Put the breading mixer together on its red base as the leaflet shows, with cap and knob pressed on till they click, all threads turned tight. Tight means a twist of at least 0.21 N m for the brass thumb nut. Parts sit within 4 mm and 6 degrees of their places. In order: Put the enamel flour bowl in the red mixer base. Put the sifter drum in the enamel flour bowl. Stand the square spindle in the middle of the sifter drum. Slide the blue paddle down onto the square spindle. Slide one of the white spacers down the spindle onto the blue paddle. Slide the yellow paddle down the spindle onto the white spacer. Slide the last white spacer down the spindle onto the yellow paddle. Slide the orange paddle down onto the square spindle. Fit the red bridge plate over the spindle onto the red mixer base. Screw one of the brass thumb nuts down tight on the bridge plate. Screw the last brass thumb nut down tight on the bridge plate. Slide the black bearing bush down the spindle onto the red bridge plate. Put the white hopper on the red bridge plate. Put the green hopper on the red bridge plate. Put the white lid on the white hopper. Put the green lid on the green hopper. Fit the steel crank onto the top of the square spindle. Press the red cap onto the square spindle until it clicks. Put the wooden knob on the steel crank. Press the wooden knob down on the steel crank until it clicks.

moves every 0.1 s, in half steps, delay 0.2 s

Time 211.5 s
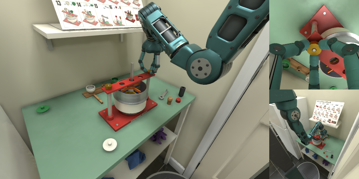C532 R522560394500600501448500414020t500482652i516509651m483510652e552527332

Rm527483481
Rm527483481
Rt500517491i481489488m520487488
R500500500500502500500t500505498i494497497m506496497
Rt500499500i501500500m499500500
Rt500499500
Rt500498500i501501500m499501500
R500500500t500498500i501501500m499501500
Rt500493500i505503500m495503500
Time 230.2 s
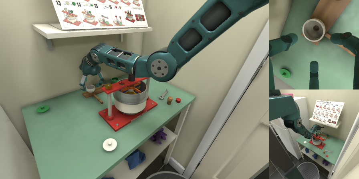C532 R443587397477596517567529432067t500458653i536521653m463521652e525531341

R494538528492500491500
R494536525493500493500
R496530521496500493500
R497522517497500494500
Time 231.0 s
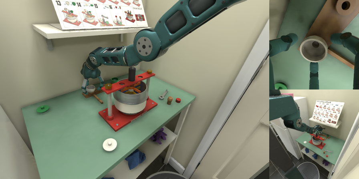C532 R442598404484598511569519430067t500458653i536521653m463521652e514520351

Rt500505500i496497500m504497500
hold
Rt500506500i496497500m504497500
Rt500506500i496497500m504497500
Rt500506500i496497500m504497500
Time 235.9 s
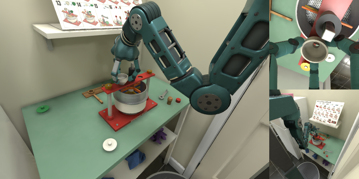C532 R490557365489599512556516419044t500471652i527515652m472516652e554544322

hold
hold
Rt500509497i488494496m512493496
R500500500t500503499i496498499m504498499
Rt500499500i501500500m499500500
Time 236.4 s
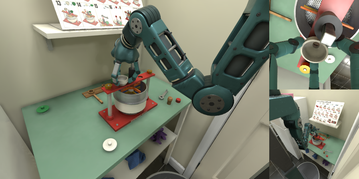C532 R490559365488599512556516419045t500470652i527516652m472516652e555544322

R499496501t500499500i501501500m499501500
R500478500t500498500i501501500m499501500
R500458500t500498500i502501500m498501500
R503448500500502500500t500493500i505503500m495503500
R507446501500508500500t500490500i508504500m493504500
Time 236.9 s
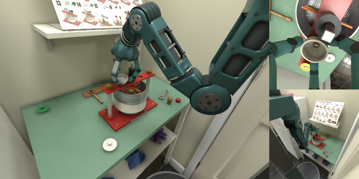C532 R490554365488599512556516419050t500468652i529517652m470517652e552544323

R520440503500516500500m495503500
R530436510501522501500
R531456531503524503500
R525486557506520506500
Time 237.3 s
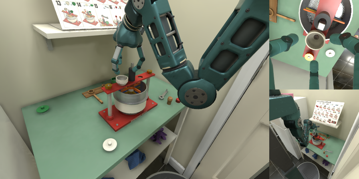C532 R494542366489598513547517414067t500458652i536521652m464521653e544542327

R519516579507514507500
R515536592510508510500
R508550596511504509500
R501556592511502509500
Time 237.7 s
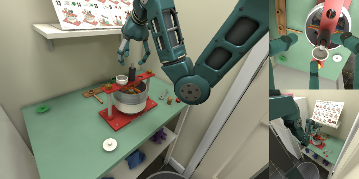C532 R498543381485597519537523410067t500458652i537521652m464521653e547542329

R494560590511500509500
R486562589511498509500
R478564583510496507500
R470568578508494506500
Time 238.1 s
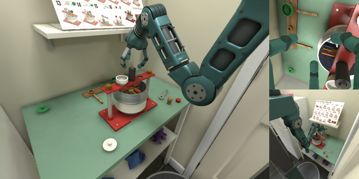C532 R497557402480594526535532412067t500458652i537521652m464521653e552543330

R463570576508492503500
R457568573507492501500
R456566572507494501500
R457562567506494500500
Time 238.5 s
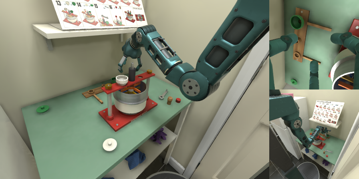C532 R490569416477593528538535415067t500458652i537521652m464521653e549541336

R461554560506494500500
R466542551
R474532537503496500500
R480522525
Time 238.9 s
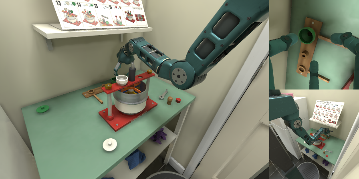C532 R482581429477592530541537417067t500458652i537521652m464521653e543538345

R489512514
hold
hold
hold
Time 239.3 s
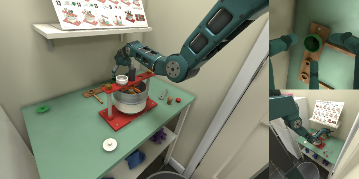C532 R480584433476592530542538418067t500458652i537521652m464521653e541535348

R492516500496500496500
R483530503490500493500
R477538503487498490500
R477538503487498490500
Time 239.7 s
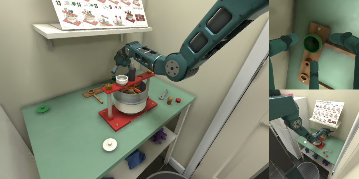C532 R478587433479594527543534417067t500458652i537521652m464521653e538534350

R480534503487500490500
R483530503489500491500
R486526503490500493500
R487522501492500494500
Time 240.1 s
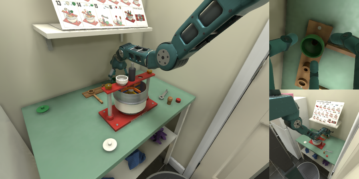C532 R474594433485597519546523414067t500458652i537521652m464521653e531527358

R492512500
hold
hold
hold
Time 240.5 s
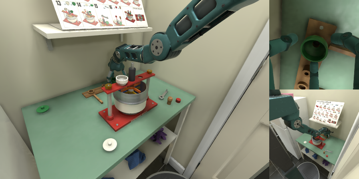C532 R472598433488598515546519413067t500458652i537521652m464521653e528523361

hold
Rt500503500i498499500m502499500
Rt500505500i496498500m504497500
Rt500505500i496498500
Rt500505500i496497500m504497500
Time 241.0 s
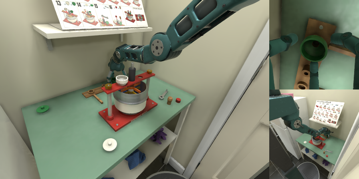C532 R473597433488598515546519413065t500460652i536521652m465520653e528523361

Rt500505500i496497500m504497500
Rt500505500i496497500m504497500
Rt500505500i496498500m504497500
Rt500505500i496498500m504497500
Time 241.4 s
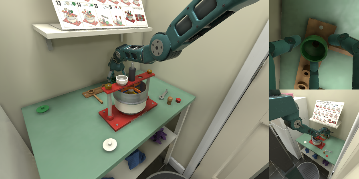C532 R473597433488598515546519413053t500466652i531518652m470517652e528523361

Rt500505500i496498500m504497500
Rt500501500i499499500m502499500
Rt500506498i492496497m508496497
Rt500511495i486492494m514492494
R500498500t500514494i483490492m517490492
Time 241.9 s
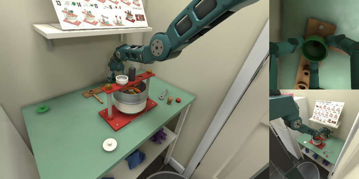C532 R473597433488598515546519413045t500470653i528516653m473516653e528523361

R500482500t500513495i484491493
R503466500
R511460494501504501500i484491494
R528466486504508504500
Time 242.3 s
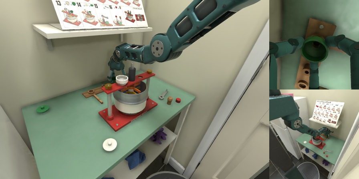C532 R473594433488598515546519413043t500471652i527516652m474515652e529525360

R554474472508516509500
R578474460513524513500
R590468451513530516500
R588456450508532514500
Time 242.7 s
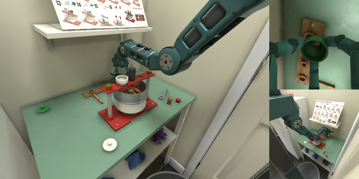C532 R483588428484596522535527410043t500471652i527516652m474515652e540535348

R577440453504534507500
R563426455497536500500
R543416452494536497500
R530410448493536496500
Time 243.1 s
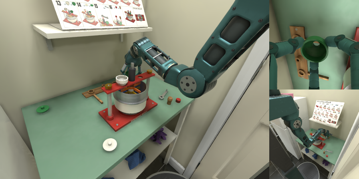C532 R499575418484594530511532406043t500471652i527516652m474515652e550542334

R518412438493536496500
R511418428490534496500
R512436418487534496500
R516458411487534496500
